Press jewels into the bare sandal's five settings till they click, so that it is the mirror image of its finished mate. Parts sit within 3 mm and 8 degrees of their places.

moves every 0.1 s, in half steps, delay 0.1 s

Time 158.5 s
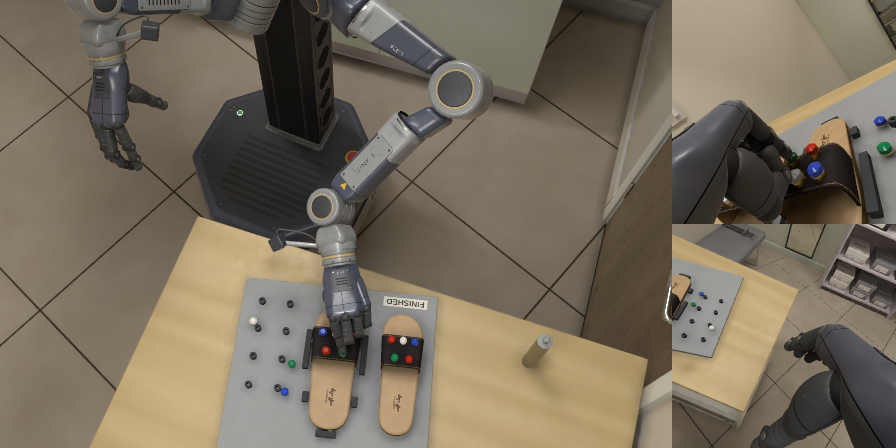C565 R415779418534594495466508406096t515488623i521606624m504606625r487607622l472604602e458771479 L494833343507582444489557582000t521456581i515438628m506456574r490460566l478462560e546764424

L506518487511498500500i503519495
L503500484i503518495e496480494
L502484490i503515495e496468494
L507478514i503515494
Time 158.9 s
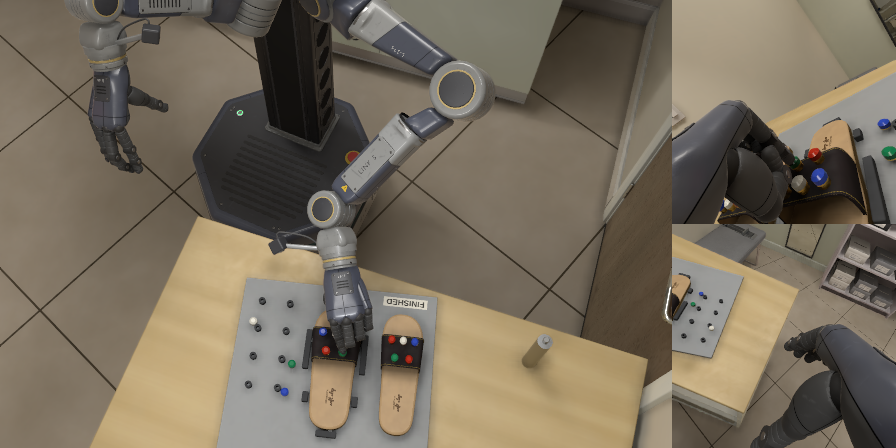C565 R416779417534594496466508406096t515488623i521606624m504606625r487607622l472604602e458771479 L495831340507584446489555583000t521456581i517449626m506456574r490460566l478462560e545761424

L514478537
L514484541i499499501
L511496534
L506502516i498494502
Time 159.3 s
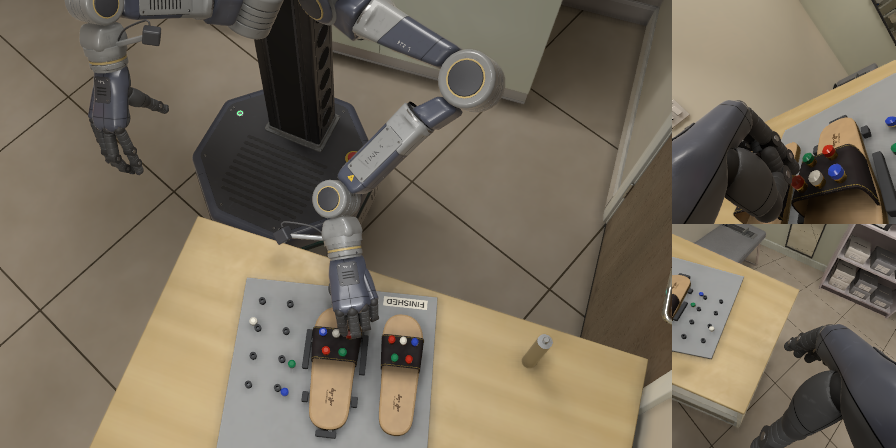C565 R416779417534594496466508406096t515488623i521606624m504606625r487607622l472604602e458771479 L497828345507585447488553584000t521457581i520460622m506456574r490460566l478462560e549757427

L502502505i499497501
Li499495502
hold
Li499498501
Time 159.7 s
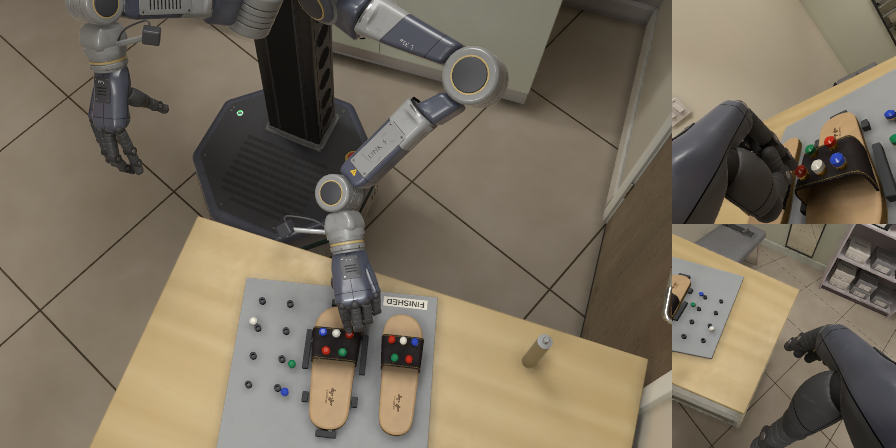C565 R416779416534594496466508407096t515488623i521606624m504606625r487607622l472604602e458771479 L498828347507585448488553584000t521457581i518455624m506456574r490460566l478462560e550758428

L499508502e494506495
L500518504e493510492
L501524507
L500526509
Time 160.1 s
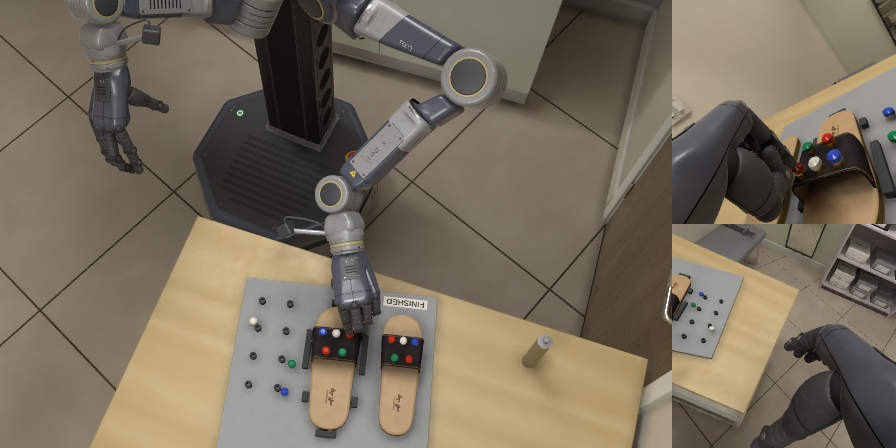C565 R416779417534594496466508406096t515488623i521606624m504606625r487607622l472604602e458771479 L498830347507585448488553584000t521456581i517452624m506456574r490460566l478462560e550758428

L501534512
L504544511i500502499
L506550507i501504499
L506556505e501538507
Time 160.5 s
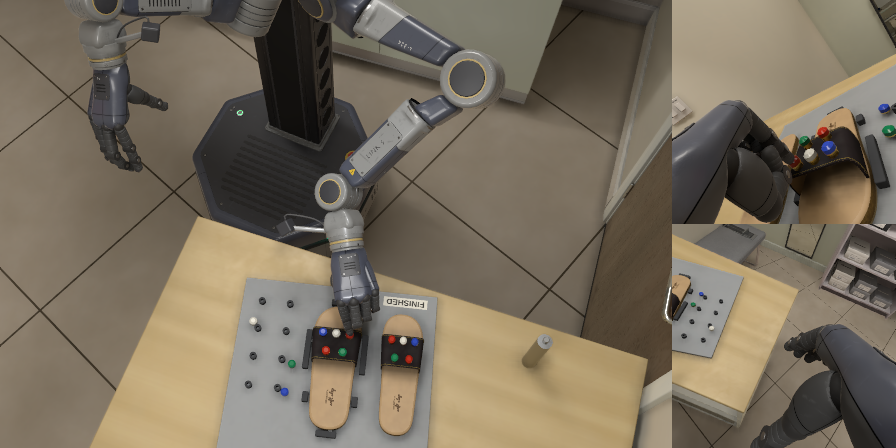C565 R415779418534594495466508406096t515488623i521606624m504606625r487607622l472604602e458771479 L498832350507583445489556582000t521456581i516443627m506456574r490460566l478462560e550763429

L509556500i502510498
Li502513497
Li502516496
Li502518495
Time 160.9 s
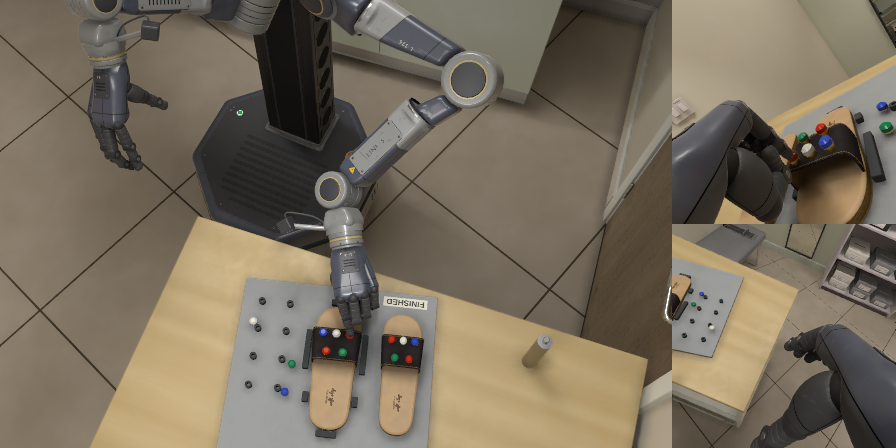C565 R415779418534594495466508406096t515488623i521606624m504606625r487607622l472604602e458771479 L498833351507582443489557581000t521456581i516438628m506456574r490460566l478462560e551765430

L509548495i503520495
L508534493i503521494
L506514492i504522493
L504484491i503521493e498468495
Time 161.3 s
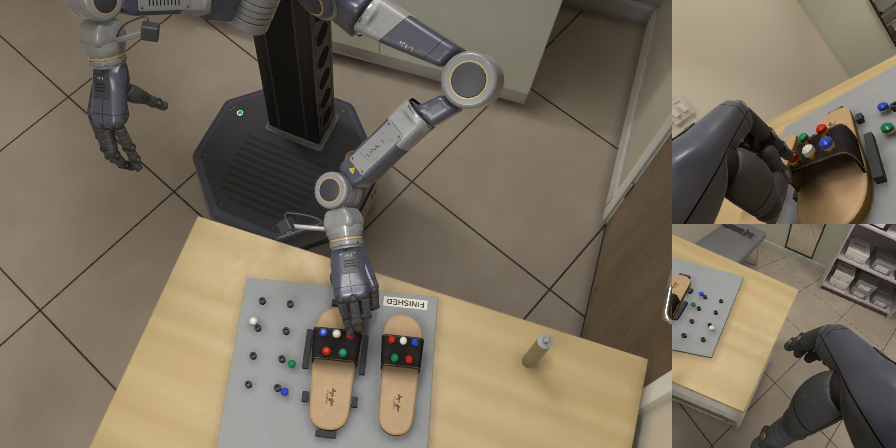C565 R415779418534594496466508406096t515488623i521606624m504606625r487607622l472604602e458771479 L498832350507583444489556582000t521456581i516443627m506456574r490460566l478462560e551764430

L501456498i503519493e503452499
Re500500500 L493436521i503516493e507448508
L489432550i500501500e511448516
L488450571i499494503
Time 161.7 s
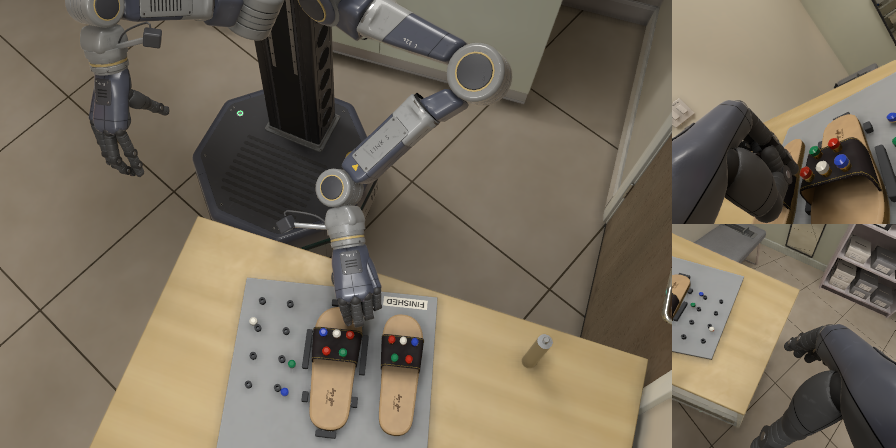C565 R416779416534594496466508407096t515488623i521606624m504606625r487607622l472604602e458771479 L498823351507585448488553584000t521457581i519461621m506456574r490460566l478462560e553753432

L489468578i499492503
L491478575i499494502e514492522
L491482568i500498501e509490515
L492486556
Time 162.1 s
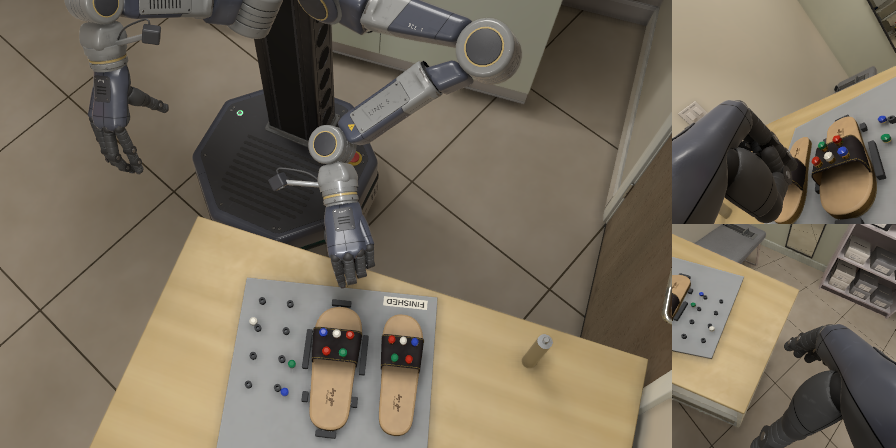C565 R416779417534594496466508406096t515488623i521606624m504606625r487607622l472604602e458771479 L495815368507585447488553584000t521457581i518455624m506456574r490460566l478462560e556750437

L494490539
L495494520i499498501
hold
hold
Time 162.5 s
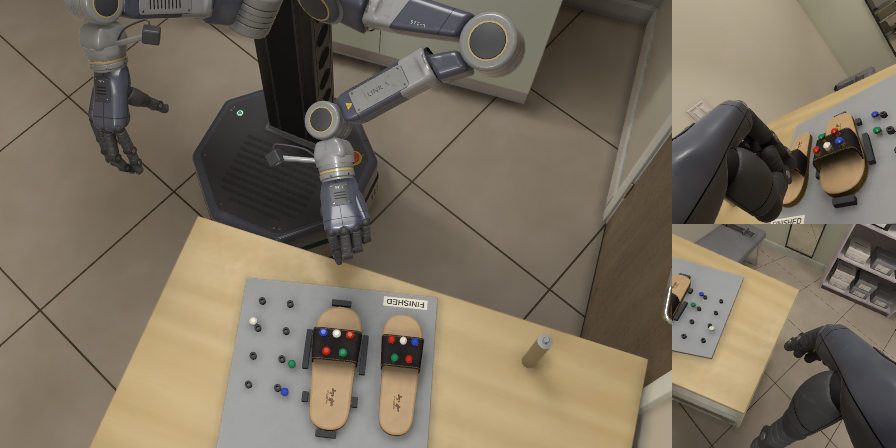C565 R416779417534594496466508407096t515488623i521606624m504606625r487607622l472604602e458771479 L494814374507585448488553584000t521456581i517453624m506456574r490460566l478462560e557750438

L499500502
hold
Lt500499502i499496501m500500501
Lt499501517i498481505m500499512r500501505l500500501
Lt497518538i499467505m499489533r499499524l501502514
Lt495546540i501452501m498459547r498473550l499489539
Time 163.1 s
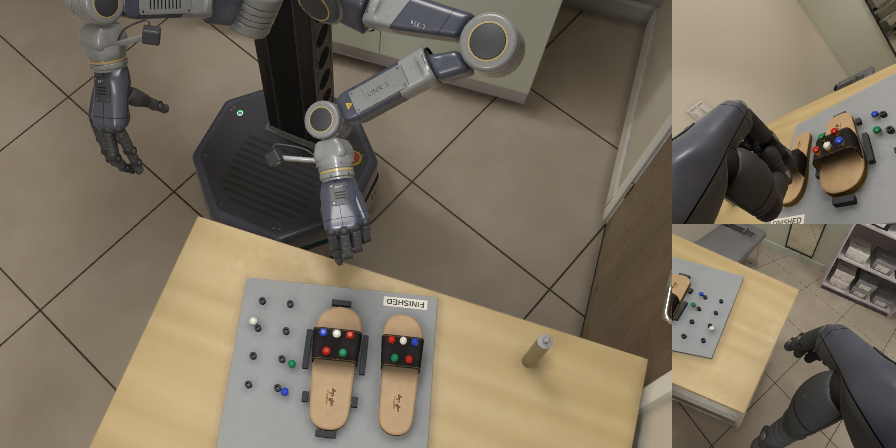C565 R416779417534594496466508407096t515488623i521606624m504606625r487607622l472604602e458771479 L494814374507585448488553584000t521456585i517449625m506457577r490460567l478462560e557750438

Lt496550525i503459497m498446538r498446549l494457546
Lt498538506i504475496m499456517r498437528l493437528
Lt499518498i504488497m500476501r500464507l496447503
Lm500487499r500483498l500477495
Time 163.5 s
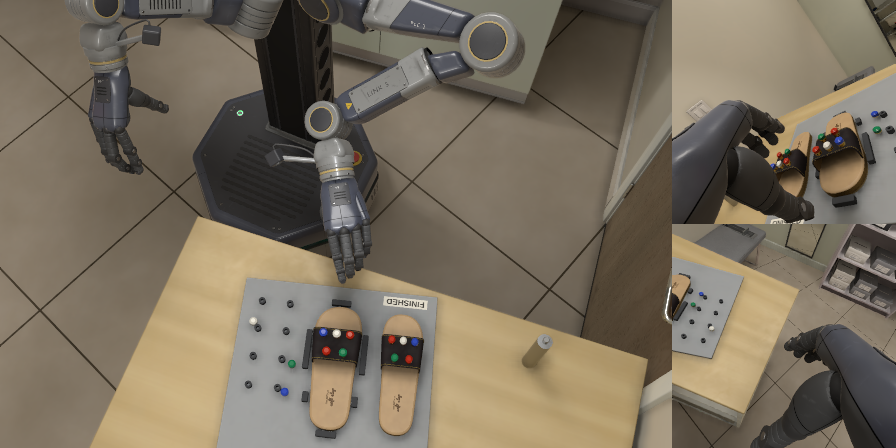C565 R416779417534594496466508407096t515488623i521606624m504606625r487607622l472604602e458771479 L494814374507585448488553584087t516505625i519400626m504406627r488412624l473424610e557750438

Lr500492498l501492496
Li500499500l500497498
Ll499497498
Ll500499500
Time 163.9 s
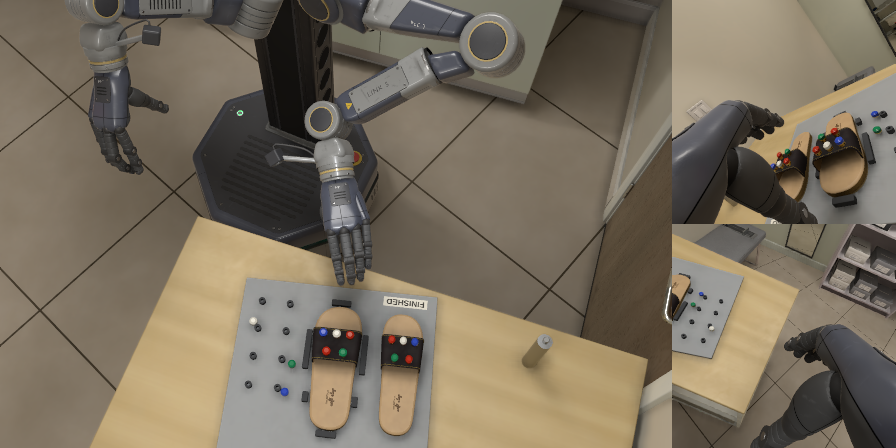C565 R416779417534594496466508407096t515488623i521606624m504606625r487607622l472604602e458771479 L494814374507585448488553584096t515512623i521394624m504394626r488394622l473399603e557750438

hold
hold
Ll500499499
hold
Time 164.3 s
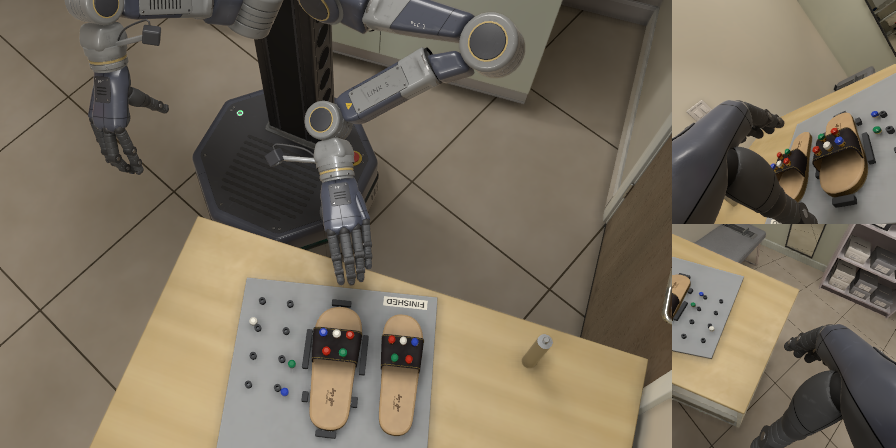C565 R416779417534594496466508407096t515488623i521606624m504606625r487607622l472604602e458771479 L494814374507585448488553584096t515512623i521396625m504394626r488393621l472397603e557750438

hold
hold
hold
hold
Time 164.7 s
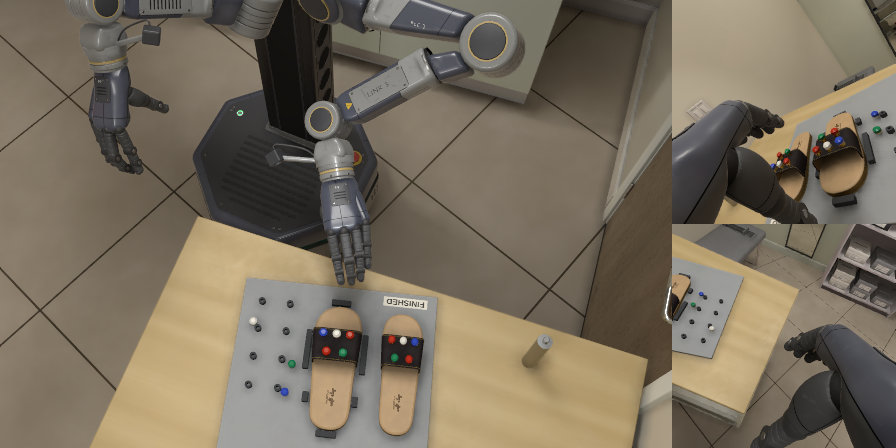C565 R416779417534594496466508407096t515488623i521606624m504606625r487607622l472604602e458771479 L494814374507585448488553584096t515512623i521396625m504394626r488393621l473399604e557750438

hold
hold
hold
hold
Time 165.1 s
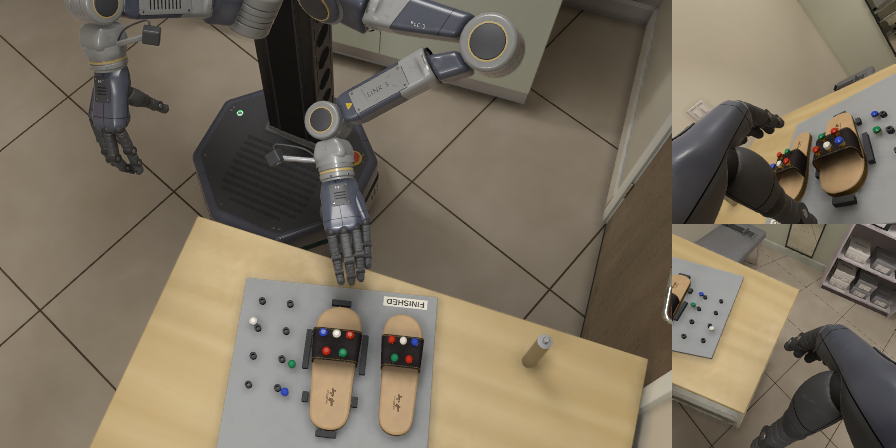C565 R416779417534594496466508407096t515488623i521606624m504606625r487607622l472604602e458771479 L494814374507585448488553584096t515512623i521396625m504394626r488393621l473399604e557750438

done
